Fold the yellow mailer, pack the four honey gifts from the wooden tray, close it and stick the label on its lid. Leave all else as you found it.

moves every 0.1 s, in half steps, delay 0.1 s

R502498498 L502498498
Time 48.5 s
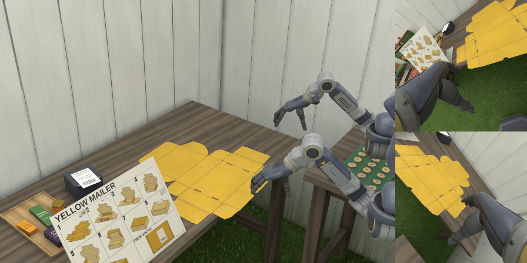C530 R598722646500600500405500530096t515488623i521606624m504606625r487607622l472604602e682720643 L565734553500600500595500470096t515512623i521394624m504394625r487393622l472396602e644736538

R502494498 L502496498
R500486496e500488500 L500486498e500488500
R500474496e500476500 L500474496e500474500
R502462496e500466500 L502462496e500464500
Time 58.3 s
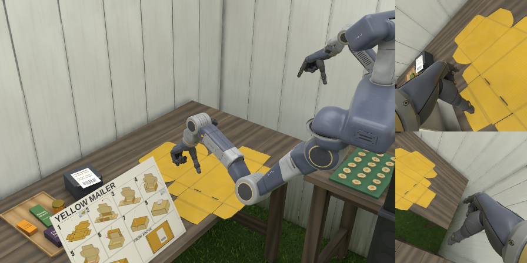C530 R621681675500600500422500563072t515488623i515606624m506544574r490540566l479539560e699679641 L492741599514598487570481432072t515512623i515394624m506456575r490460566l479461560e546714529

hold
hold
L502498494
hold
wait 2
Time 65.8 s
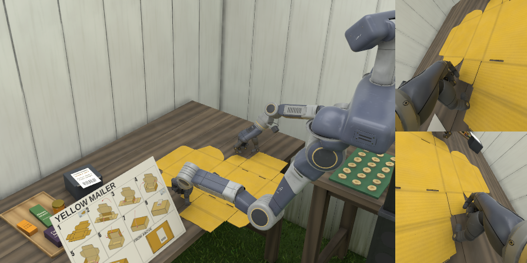C530 R556772670494600499404494474028t516517607i516577608m506544575r490540566l478539559e648707641 L489771590493600505512506401029t516483607i516422608m506456574r490460566l479461560e554724513

R480496495503468512500 L497498518510526507500
L500498504504510504500
hold
hold
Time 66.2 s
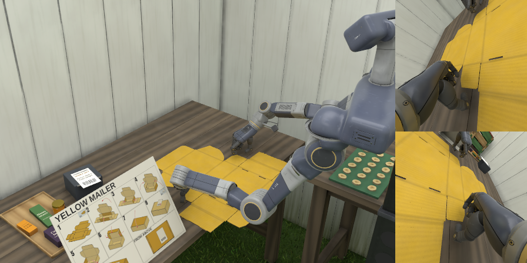C530 R551772669486599498414487451028t516517607i516577608m506544575r490540566l478539559e638704641 L488772595489598515489514402029t516483607i516422608m506456574r490460566l479461560e549721516

hold
hold
R500500498
L502500498
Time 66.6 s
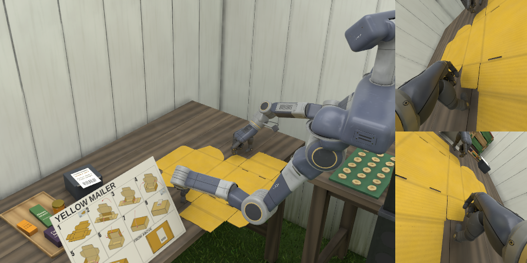C530 R551772669486599498414487451028t516517607i516577608m506544575r490540566l478539559e638704641 L488772595489598515489514402029t516483607i516422608m506456574r490460566l479461560e550721516

hold
hold
hold
R498514494 L504514502
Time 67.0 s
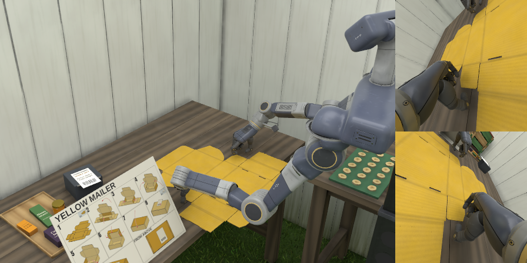C530 R551772669486599498414487451028t516517607i516577608m506544575r490540566l478539559e638704641 L488772595489598515489514402029t516483607i516422608m506456574r490460566l479461560e550722516

R495528490 L506528506
R493524490 L506524506
R495512492 L506512504500500500500
R495504490 L510504507
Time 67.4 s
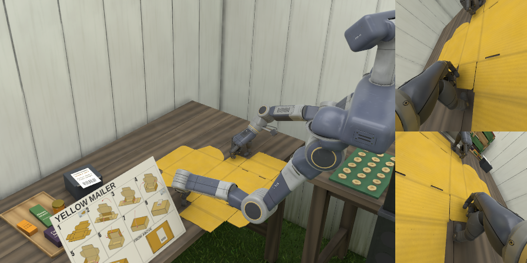C530 R549776668486599498414487451028t516517607i516577608m506544575r490540566l478539559e635705640 L489776596489598515489514402029t516483607i516422608m506456574r490460566l479461560e550721517

R493502484 L513504511
R493502486 L511502511
R495500490 L510502507
R497494490 L508494504
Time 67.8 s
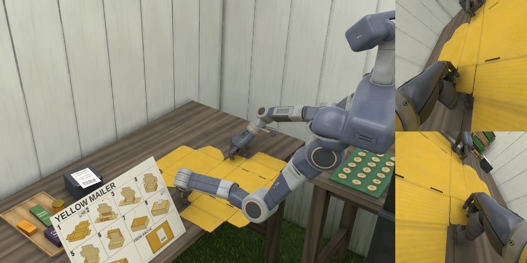C530 R548776666486599499414487451029t516516607i516577608m506544575r490540566l478539559e634705639 L491776598489598515490514401029t515484607i516422608m506456574r490460566l479461560e550721517

R497482490t500501499 L508482504t501499499
R495464490498500502500e513492511 L510464507
R491448483t501502498e517488515 L515450511t502498498
R486442473t502503498 L523446519t503498498
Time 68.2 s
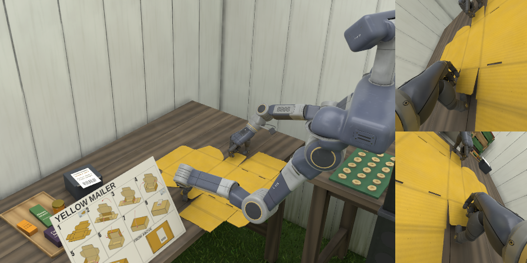C530 R548773666486599498414487451030t515515608i516577608m506544575r490540566l478539559e637705640 L491773598489598515489514402030t514485607i516422608m506456574r490460566l479461560e551722517

R482450471 L525448524t504498498
R497484492 L513460511
R517518517t503502499 L504476500498500498500t504499499
R524542526t501500500 L524502528492506496500t501501500
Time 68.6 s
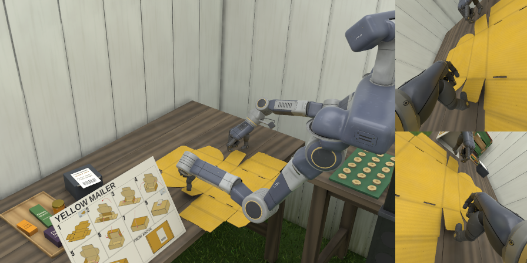C530 R546765664486599498414486451027t516518606i516577608m506544575r490540566l478539559e639704642 L494762601489598515489514402027t517482606i516422608m506456574r490460566l479461560e550722517

R519552517t500499501 L560528568484514493500t499502501
R504544498t499498501 L575554585480510493500
R491524485 L569568581482500497500
R491508483 L541560547490498499500
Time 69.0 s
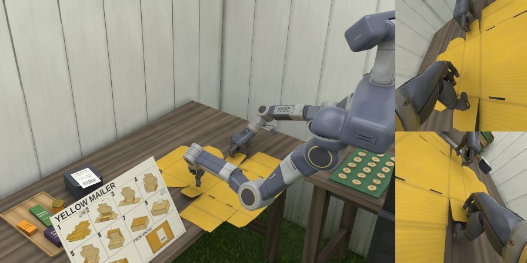C530 R548775666485599497414486451028t516517607i516577608m506544575r490540566l478539559e636705640 L506770616495600503483502401029t516483607i516422608m506456574r490460566l479461560e549718526

L513542511
L502520496
hold
L500510494
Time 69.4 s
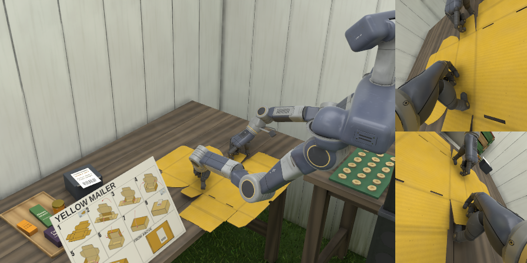C530 R547775665485599498414486451029t516517607i516577608m506544575r490540566l478539559e635706639 L509777620495600501484500401028t516483607i516423607m506456574r490460566l479461560e549715532

L500510494i500500501
hold
hold
R485474487490516525500
R471448476479534549500e568558464
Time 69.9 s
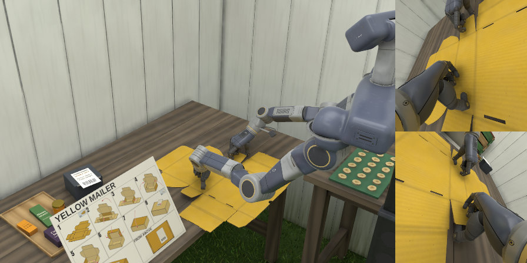C530 R547775665485599498414486451029t516517607i516577608m506544575r490540566l478539559e635706639 L509777620495600501484500401028t516483607i516423607m506456574r490460566l479461560e549715532

R470434470480544557500e576570443 Li499500501
R468432466487546553500e561572422
R463450458491542540500 Lt500500499
R457476451497536522500t500501499
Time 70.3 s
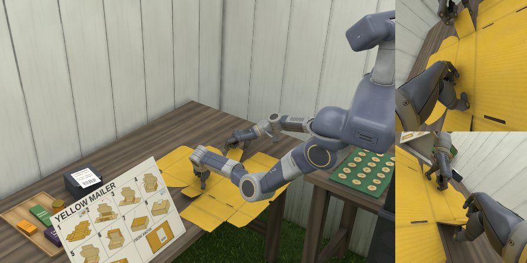C530 R539762659448585496417448482029t516516607i516577608m506544575r490540566l478539559e650720627 L509777620494600501484500401028t516483607i516423607m506456574r490460566l479461560e549715532

R457502451500526500500
R461522455499518482500
R464530462500514474500e478484527
R472538470500510470500e463484520
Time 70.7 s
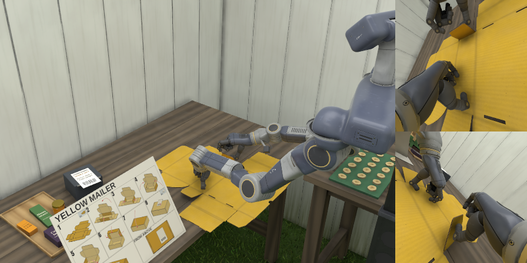C530 R530762649446584506416446500028t516517606i516577608m506544575r490540566l478539559e651725620 L509777620495600502484501401028t516483606i516423607m506456574r490460566l479461560e549715532

R477544479498508466500e451484513
R487540489496506462500e447482515
R494532498496504464500t501499500 L501508492i499499502
R498522500498502472500 L491488483
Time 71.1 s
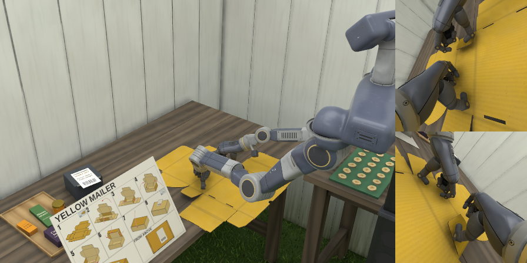C530 R526771645469595507405469506027t516518606i516577608m506544575r490540566l478539559e641721624 L509777620495600502484501401028t516483606i516423607m506456574r490460566l479461560e549715532

R498514498499502484500 L480460471t499502500
R500508496t500499500 L455450445506494502500t500501500
R502506496500500498500 L433462418516488507500i500501499e498526434
R502506496 L424482405520490507500
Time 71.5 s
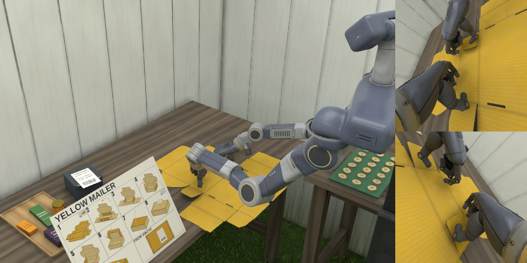C530 R526774645483598506402482507028t516517606i516577608m506544575r490540566l478539559e636718626 L506771616494600502485501401029t516483607i516422609m506456574r490460566l479461560e549717527

L429496411518496505500
L454518441512500503500
R502506498t501498501 L483538477
L506538504
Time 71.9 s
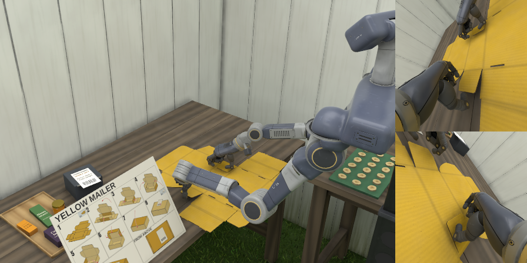C530 R526774645484598507402483507028t515517606i516577608m506544575r490540566l478539559e635718626 L490769597489598515490514402028t516483607i516423608m506456574r490460566l479461560e549721516

L517520519
L524488528520494499500
L528458532548486497500
Rt501499500 L530438532558482496500
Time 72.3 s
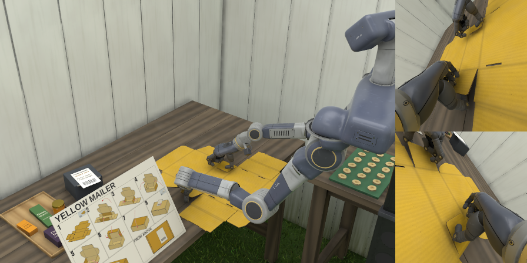C530 R525774645484598506402483507029t516516607i516577608m506544575r490540566l478539559e635718626 L492773600489597521491520402028t516483607i516423608m506456574r490460566l479461560e552723516

L532432534556482496500
Rt502499500 L535446542544478497500
L539470551526474496500
L543502557501476492500
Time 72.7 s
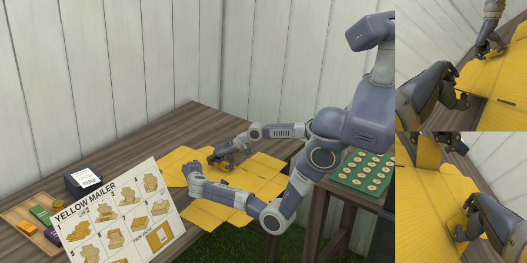C530 R525774645484598507402483507029t516517607i516577608m506544575r490540566l478539559e635718626 L499760610486582556506557418029t516483607i516423608m506456574r490460566l479461560e566729513

L544530559479480491500
Rt502499500 L535544550464484492500
L522550537461490489500
L509544521461494489500
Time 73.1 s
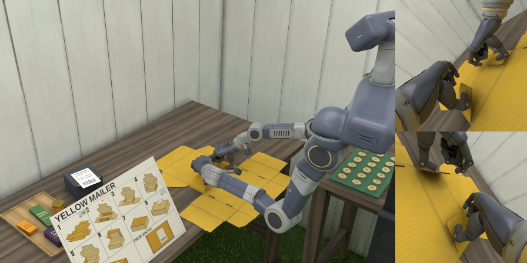C530 R526774645484598507402483507028t516517607i516577608m506544575r490540566l478539559e635718626 L508765621483589543522546414028t516483607i516423608m506456574r490460566l479461560e568730517

L502534506463496490500
L500518500476496493500
hold
L500502496
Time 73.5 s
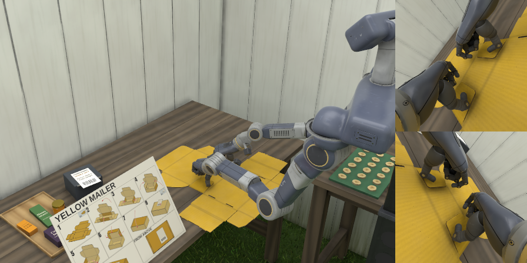C530 R526774645484598506402483507028t516517607i516577608m506544575r490540566l478539559e635718626 L509773624489598519528521406028t516483607i516423608m506456574r490460566l479461560e563726525

hold
hold
Re499508488
Rt501499500e497514478
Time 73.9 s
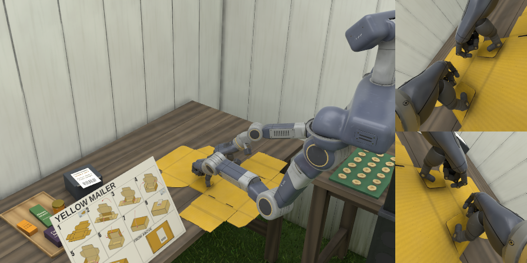C530 R526774645484598507402483507028t516517607i516577608m506544575r490540566l478539559e635718626 L509773623489598519528521406028t516483607i516423608m506456574r490460566l479461560e563726525

Re496516474
Re494516472
Re494516472
R508482497502500506500 L500480496502502500500
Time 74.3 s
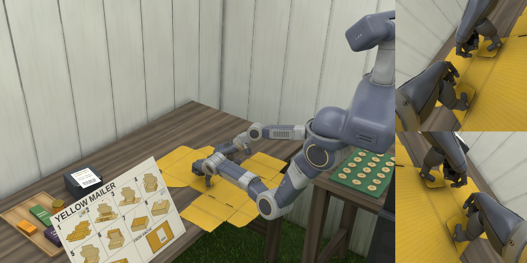C530 R526774645484598506402483507028t516517607i516577608m506544575r490540566l478539559e634721621 L509773623489598519528521406028t516483607i516423608m506456574r490460566l479461560e563726525

R520438495501502514500 L501448492504504502500
R543418485501508518500 L513434483502512502500
R571438458501516514500t499500500 L538446474496524500500
R588464439499522512500 L556466471490534497500
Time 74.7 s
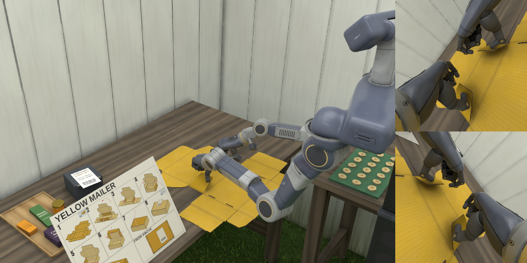C530 R530763643476597508404475510029t517516607i516577608m506544575r490540566l478539559e641726615 L509765622489597520524522405028t516483607i516423608m506456574r490460566l479461560e564727523

R592478432499526510500 L562484470484540497500
R592484432500526506500 L564494472482542497500
R592486432498524506500 L562496474482540497500
R593486430498524506500 L562496474482540495500
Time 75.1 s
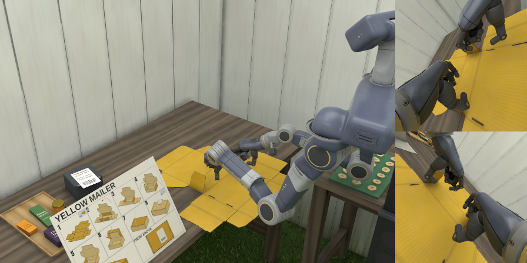C530 R549757630471595512409468527029t516516607i516577608m506544575r490540566l478539559e657734587 L523760615495599512496512401028t516483607i516423608m506456574r490460566l479461560e563727521

R595486430500526506500 L564496472482540495500
R574490445500520506500 L550496477486530497500
R536496472 L525498490494514500500
R508500495
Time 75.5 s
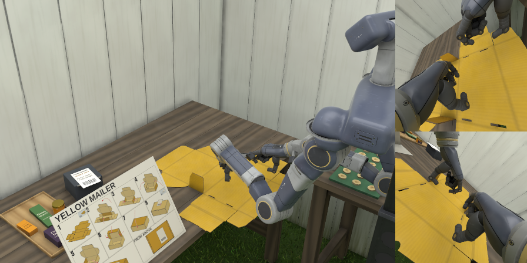C530 R568754616468593517417464543029t516516607i516577608m506544575r490540566l478539559e669727554 L536759609500600501469501405028t516483607i516423608m506456574r490460566l479461560e562727521

hold
hold
hold
L502496498500500500500
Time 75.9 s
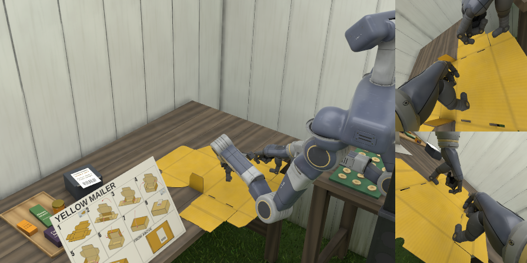C530 R569754616468593517417464543029t516516607i516577608m506544575r490540566l478539559e670726553 L536760610500600500468500405028t516483607i516423608m506456574r490460566l479461560e562726521

R504498496 L504496498
R502500496
hold
hold
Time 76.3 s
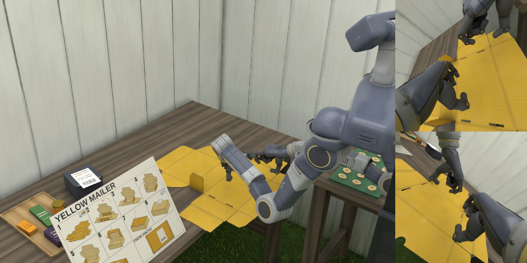C530 R569754616468593517417464543029t516516607i516577608m506544575r490540566l478539559e670726553 L536759609500600500468500405028t516483607i516423608m506456574r490460566l479461560e562726522

hold
Lt500500501i500499501
Lt501504508i499493509
Lt502513515i498483516
Lt498523515i499478513
Lt499523508i501484506
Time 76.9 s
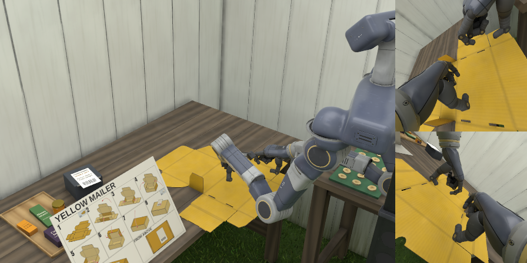C530 R569754615468593517417464543029t516516607i516577608m506544575r490540566l478539559e670726553 L536759609500600500468500405039t517488616i514413619m506456574r490460566l479461560e562726522

Lt499514501i502490500
Lt500506499i501496499
Lt499503499
hold
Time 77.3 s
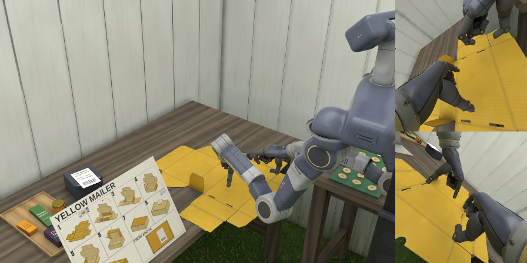C530 R569754615468593517417464543029t516516607i516577608m506544575r490540566l478539559e670726553 L536759609500600500468500405070t516511623i516395624m506456574r490460566l479461560e562726521

Rt500500501i499501502
Rt501496508i498507510
Rt502487515i498517516
Rt498478515i500522513
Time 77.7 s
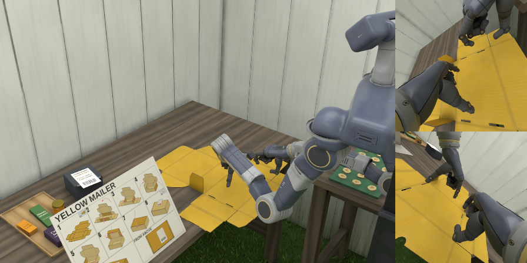C530 R569754616468593517417464543034t517514612i514583616m506544575r490540566l478539559e670726553 L536759609500600500468500405072t515513623i515395624m506456574r490460566l479461560e562726522

Rt499478507
Rt499486501i502509499
Rt500493499i501504499
Rt499497499i500503499
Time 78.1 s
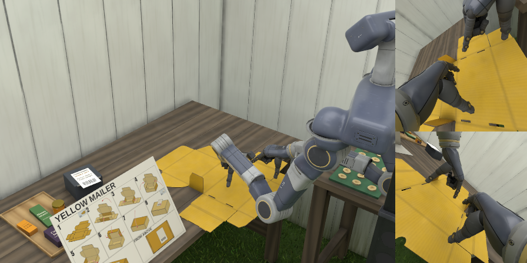C530 R569754616468593517417464543069t516489623i515602625m506544575r490540566l478539559e670726553 L536759609500600500468500405072t515513623i515395624m506456574r490460566l479461560e562726522

hold
R504498498t500505501i500498500
R521508481502500504500t500514502i500489502 L498506498500510500500
R545520459505500510500t500517501i500487501 L496518498500524500500
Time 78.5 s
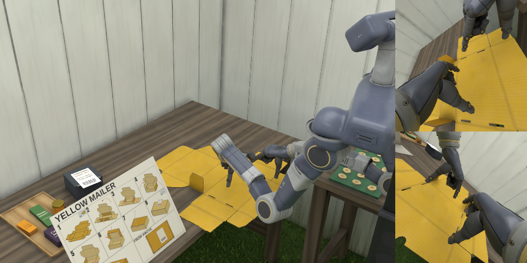C530 R569754615468593517417463543067t515491624i515603624m506544575r490540566l478539559e670726553 L536759610500600500467500406072t515513623i515395624m506456574r490460566l479461560e562726522

R560528446507500514500t500513500i500486500 L494524498500532500500
R566534446509502515500t500510500i500488500 L494526498500534500500
R561546454509502515500t500508500m500500499 L496534498500532500500
R551558461509500517500t500504500i500498500 L496542500500526500500
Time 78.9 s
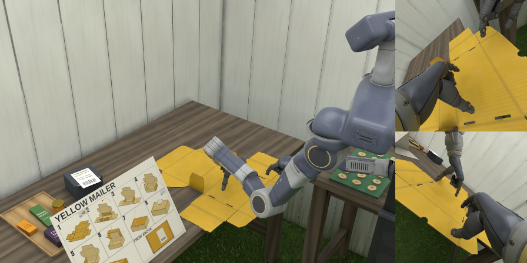C530 R582761604459588522422453541041t515509625i515585625m506544575r490540566l478539559e687715544 L535765609500600500446500416072t515513623i515395624m506456574r490460566l479461560e558724525

R529562480509500517500t500507500i500493500 L498540500500516500500
R506558498507500512500t500518498i501481498m500500497r500501498l501500498 L500530500
R481540515t500499500i500499500m500500501r500500501l501500500 L500524498500502500500
R466518526m500500501r500500501 L500522498
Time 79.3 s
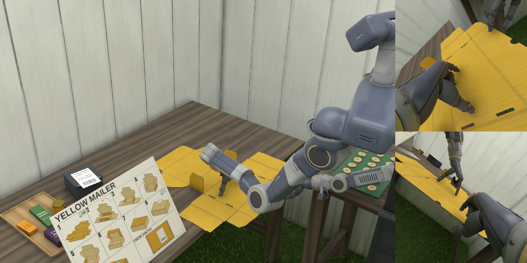C530 R586774601450582527427443538021t515522624i516571625m506544572r490540565l479539558e697713553 L534773609500600500437500422072t515513623i515394624m506456574r490460566l479461560e556721527

R466502526 L500522498
R475498518 L500528496
R485496511i500501500 L502530496t498498501i499500500
R494498506 Lt498497501
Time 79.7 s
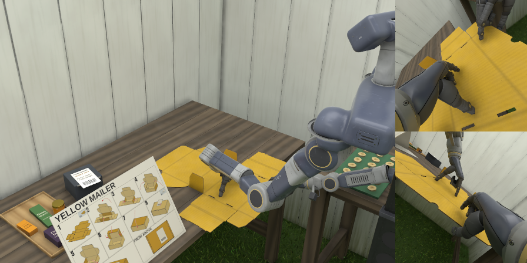C530 R580775606449582527427443538035t516512624i515581625m506544574r490540566l479539559e691719556 L534773610500600501437501423074t516514622i516395624m506456574r490460566l479461560e555721528

hold
Lt498496501
L500530494t497496501i498500499
Lt497495501
